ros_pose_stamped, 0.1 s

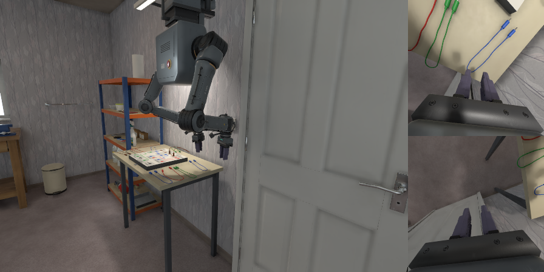R 218 -118 989, -4 3 -100, 4 100 3, 25. L 236 206 951, 13 7 -99, 85 51 15, 25. Base. Camera -493 -1053 1355, 51 84 -20, 85 -52 2
right_pose: {position: {x: 0.2182, y: -0.1175, z: 0.9889}, orientation: {x: -0.019, y: -1.000, z: -0.014, w: 0.020}}
right_gripper: {position: 0.0255}
left_pose: {position: {x: 0.2357, y: 0.2063, z: 0.9510}, orientation: {x: 0.493, y: 0.867, z: 0.064, w: 0.040}}
left_gripper: {position: 0.0251}
base: {forward: 0.0000, left: 0.0000, turn_left: 0.000}

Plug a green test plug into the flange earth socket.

right_pose: {position: {x: 0.2181, y: -0.1177, z: 0.9889}, orientation: {x: -0.019, y: -1.000, z: -0.014, w: 0.020}}
left_pose: {position: {x: 0.2137, y: 0.1871, z: 0.9562}, orientation: {x: 0.541, y: 0.835, z: 0.099, w: -0.021}}
base: {forward: 0.0000, left: 0.0001, turn_left: 0.000}
